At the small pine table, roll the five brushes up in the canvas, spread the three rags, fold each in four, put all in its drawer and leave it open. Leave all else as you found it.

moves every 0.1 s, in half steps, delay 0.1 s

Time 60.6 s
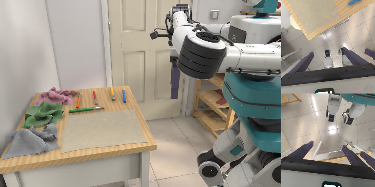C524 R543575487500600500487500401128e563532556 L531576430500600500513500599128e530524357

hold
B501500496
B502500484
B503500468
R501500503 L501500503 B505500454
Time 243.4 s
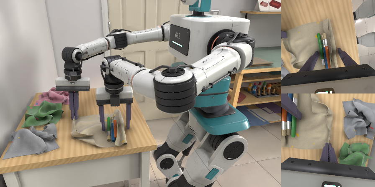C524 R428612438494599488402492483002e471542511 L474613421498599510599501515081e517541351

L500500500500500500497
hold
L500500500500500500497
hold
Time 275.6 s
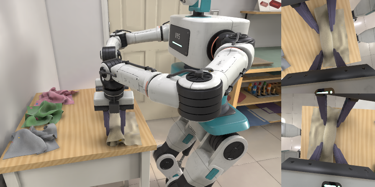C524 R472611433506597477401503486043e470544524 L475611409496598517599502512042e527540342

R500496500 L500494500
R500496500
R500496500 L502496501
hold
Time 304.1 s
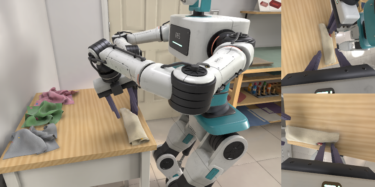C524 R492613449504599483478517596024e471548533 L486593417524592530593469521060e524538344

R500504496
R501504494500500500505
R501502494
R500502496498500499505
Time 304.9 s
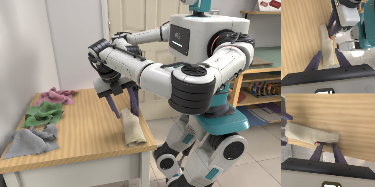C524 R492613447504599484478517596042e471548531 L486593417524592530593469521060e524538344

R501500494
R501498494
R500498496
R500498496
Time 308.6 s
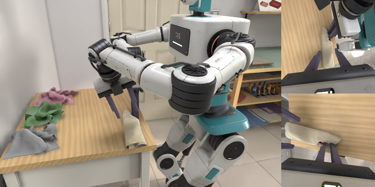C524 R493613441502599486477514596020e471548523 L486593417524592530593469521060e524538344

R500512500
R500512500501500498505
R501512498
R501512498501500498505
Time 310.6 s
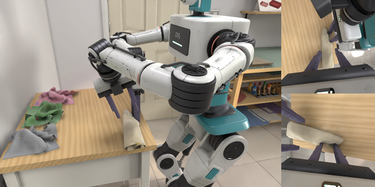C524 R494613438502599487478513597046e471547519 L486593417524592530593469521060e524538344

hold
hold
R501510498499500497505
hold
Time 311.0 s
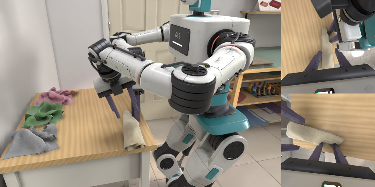C524 R494613438502599487478513597046e471547519 L486593417524592530593469521060e524538344

hold
hold
hold
hold
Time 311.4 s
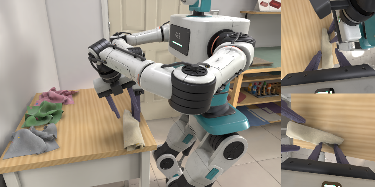C524 R494613438503599488478513597050e471547518 L486593417524592530593469521060e524538344

R500510500498500499505
hold
R500510500500500500506
R501512498501500498500
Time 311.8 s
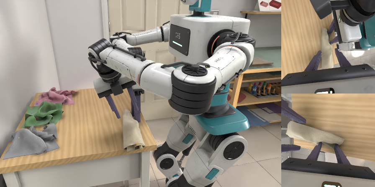C524 R494612438502599487478513597054e471547518 L486593417524592530593469521060e524538344

R499512497503500499500
R500512496503500499500
R499510495
R499510495501500498500
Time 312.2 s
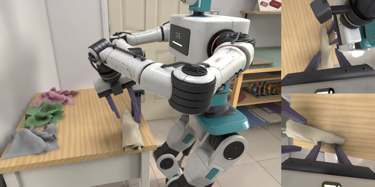C524 R494613437502599490478510597060e471546516 L486593417524592530593469521060e524538344

R500510496
hold
hold
hold
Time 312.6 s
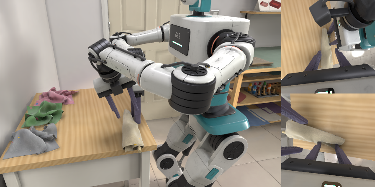C524 R494613436502600491478509597060e471546514 L486593417524592530593469521060e524538344

hold
hold
R499508497498500499493 L502502492501500503496
R499508497498500499490 L505502484500500504488
R501508498 L508502475501500505500
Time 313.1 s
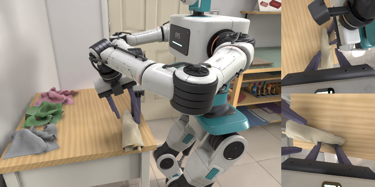C524 R494613436502600491478509597060e471546514 L487593416523592530593470521060e524538344

R500508500497498498490 L512502465502500508488
R501506503497498498492 L515504455501498510500
R500506504497500498490 L517504452503498511490e557492467
R500506504498500499495 L517504449503500511500
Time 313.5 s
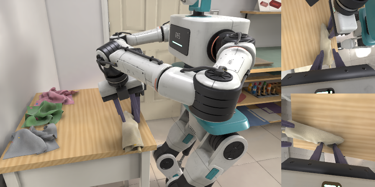C524 R493613437502600490478510597040e471546515 L490594408516594531595476521029e533538338

R500506507498500499490 L518504448502500513492
R500506507 L517506452503500511500
R499506506498500499497 L515506455501498510495
R498508508498500499500 L513508459501498510500
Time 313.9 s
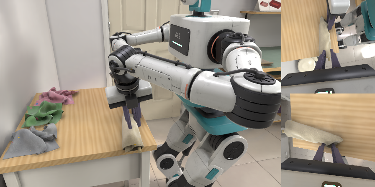C524 R493613438502599489478511597027e471547517 L494595397507594533597485521015e548537331

R499506509498500499494 L512512461502500508495
R499508509 L513516459502500508500
R498508508498500499500 L513518459503500511500
R498508511 L513520459503500511500
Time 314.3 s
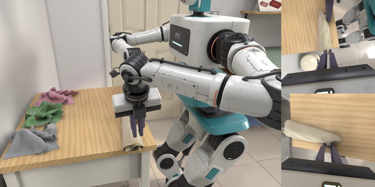C524 R493613439503599488478513597021e471547519 L496597389501594535597491522010e560537328

R498508511 L511520462502500508490
R499508509 L509518466500500507500
R499508509501500498504 L508518472500500507500
L507514481501500505500
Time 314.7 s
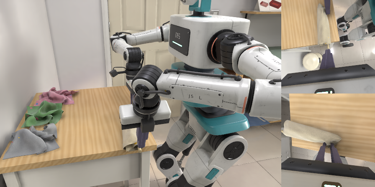C524 R493613440502599487478514597021e471547521 L499602380494593536598498522000e572536327

L504508486
R500508504 L501504494
R500508504500502500497
L500500500
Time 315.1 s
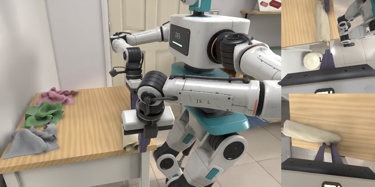C524 R493613440503599487478514596024e471547522 L500603377492593537598500522000e576535327

R500508504501500498500
hold
hold
hold
R501504503501500498503 L499504502503500502500
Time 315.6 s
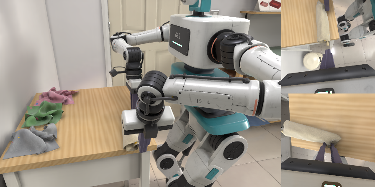C524 R493613440503599487478514597021e471547522 L500603377492593537598500522000e576535327

R501500503501500498507 L498506503508500502500
R502494501 L500510504511500502500
R503488502500500500503 L499514506514500504500
R502480504 L499518506517500503500
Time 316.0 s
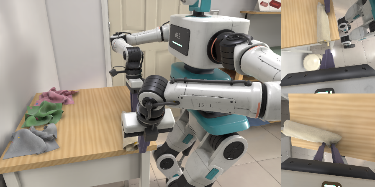C524 R493612441503599487478513597028e471547522 L500605378491591541598500521000e577535327

R501472505 L497518505519500504500
R500468507 L497518510519498504500
R499466509 L498516511519498504500
R498468511 L498514511516500505500
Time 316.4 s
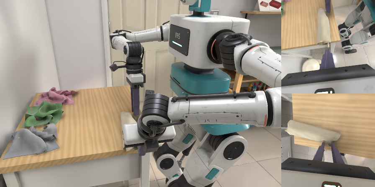C524 R493607442503599487478514597030e470544523 L499608380488584553598500522000e579536327

R497472512500500500503 L495510511512500503500
R497476512 L496506514506500501500
R493480515 L498504515504500500500
R489482514 L499502518504500500500
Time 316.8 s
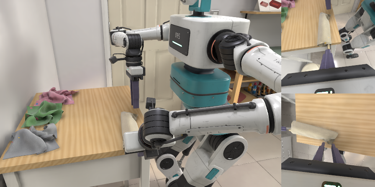C524 R493600444503599486478514597030e470541525 L498611382486578561598500522000e578536327

R486482515503500499504 L498502520
R484482518 L498502520502500501500
R480482521503500502500 L496500519
R479484520503500502500 L496500519502500501500
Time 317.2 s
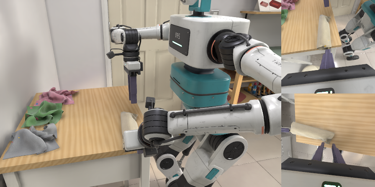C524 R490596448503599488478513597034e470538529 L498611386486577562598500522000e577537327

R477486519504500500500 L496500519
R477486519 L499500518
R480486518504500500500 L499500518
R481490516 L499500518
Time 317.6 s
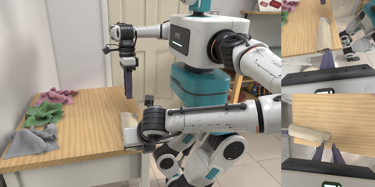C524 R485593452502599490478510597034e470536532 L497611390486576563598500522000e576538327

R481490516 L499500518
R483492516502500501500 L497500517
R487494511503500502500 L498502515
R490496505 L499502509
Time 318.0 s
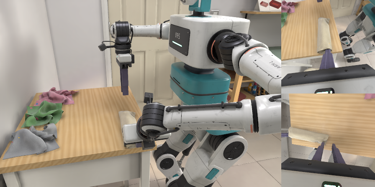C524 R481590456502600492478508597034e470534535 L497611394486576563598500522000e574538327

R495496504 L500500504
R498498503
hold
hold
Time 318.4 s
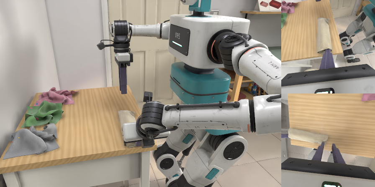C524 R479589457501600493478507597034e470534536 L497611396486576563598500522000e574539327

hold
R497500501 L501498494
R495500501500496500500 L504496486
R491500504500492500500 L505492480
R485498505500488500500 L505488480
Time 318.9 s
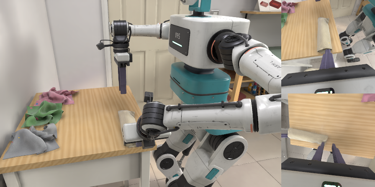C524 R479590457501600493475507597034e470534536 L497610394486576563598500522000e575538327

R480498506500484500500 L501484482498500499500
R477498507501480503500 L499480486497500498514
R473496509501478503500 L495474490492500498507
R469496512499476502500 L492470490488500497509
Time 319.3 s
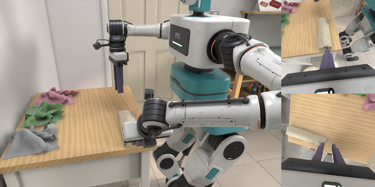C524 R474589459501600494463506593034e471534537 L497606390486578561598500522000e577537327

R467496513499472502500 L486468492485500498500
R465496512501470503500 L485468493483500497511
R464496513501468503500 L483470494484500495500
R461496514501466503500 L480474498486500496503e463492499
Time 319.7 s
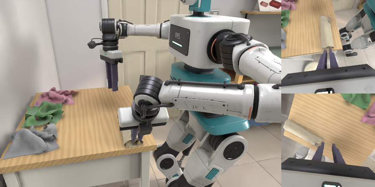C524 R467588461502600494443506582034e471533539 L495599388488585552598500522011e574536327

R457496516499466502500 L475478503486502496500e455492501
R456496515499464502500 L467480508485502498503e443502505
R456496515500462504500 L458484519486500496500e432504508
R456494515500462504500 L451484527484498495503
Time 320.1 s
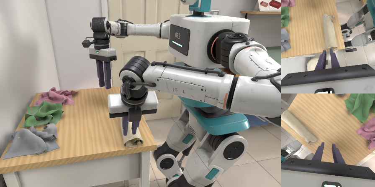C524 R457587465502600494423506564034e471533541 L488594389491590542598500521017e564536327

R457494516501462503500 L445482532483500497500
R456494515501462503500 L439482538483500497503
R456494515501462503500 L434484544483500497500
R456496515499464502500 L430484546482500499503
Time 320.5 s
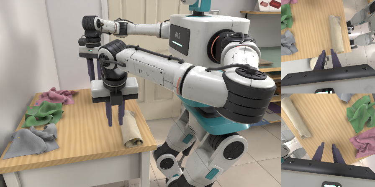C524 R448586468502600495408504539034e471532541 L475591397494595531598499522023e544535332

R458496515498464503500 L431484549483500497500
R460494516500466504500 L429484551483500497503
R461494514501468503500 L428486553484500500500e415472575
R462496512501468503500 L431488552485500498500
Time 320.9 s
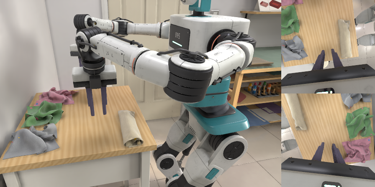C524 R438585472501600495401502513034e471532541 L460587408497598518598499522029e521532346

R467496513501470503500 L433488548485500498500
R469496512499474502500 L436490548487500499504
R473498509499478502500 L443490545488500500500
R477498507501480503500 L448492539490500501500
